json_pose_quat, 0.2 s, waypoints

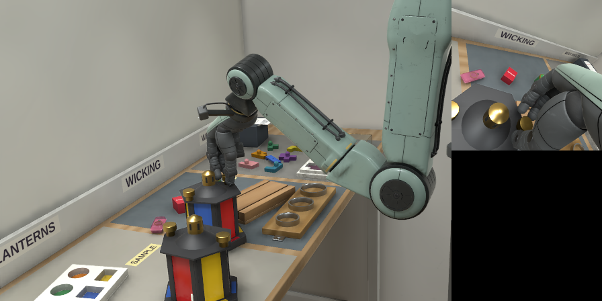R 476 131 140, 0 0 -100, 97 -24 0, 28, tips 21 33 149, 31 80 150, 8 80 150, -13 48 79. Base. Camera -517 787 562, 80 -53 -29, -57 -82 -8
{"arm": {"position": [0.476, 0.131, 0.140], "rotation": [0.002, -0.786, -0.618, 0.001], "gripper": 0.028, "thumb": [0.021, 0.033, 0.149], "index": [0.031, 0.080, 0.150], "middle": [0.008, 0.080, 0.150], "ring": [-0.013, 0.048, 0.079]}, "base": [0.000, 0.000, 0.000]}

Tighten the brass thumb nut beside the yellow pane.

{"arm": {"position": [0.476, 0.130, 0.140], "rotation": [0.001, -0.696, -0.718, -0.003], "gripper": 0.020, "thumb": [0.019, 0.038, 0.149], "index": [0.031, 0.075, 0.150], "middle": [0.008, 0.074, 0.150], "ring": [-0.013, 0.048, 0.080]}}
